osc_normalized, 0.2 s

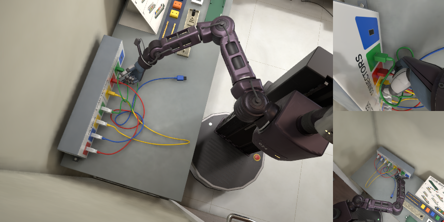R 205 -642 895, 93 -37 -5, -3 5 -100, 21, tips 13 20 104, 10 71 106, 5 36 63, -8 34 56, -18 33 50. Base. Camera 474 -285 1915, -26 -11 -96, -59 80 6

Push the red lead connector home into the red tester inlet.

[-0.009, 0.025, -0.018, 0.000, 0.000, 0.000, 0.77, 0.004, 0.068, -0.018, -0.005, 0.103, 0.046, 0.000, 0.000, -0.007, 0.000, 0.000, 0.000, 0.000, 0.000, 0.000, 0.000, 0.000, 0.000]
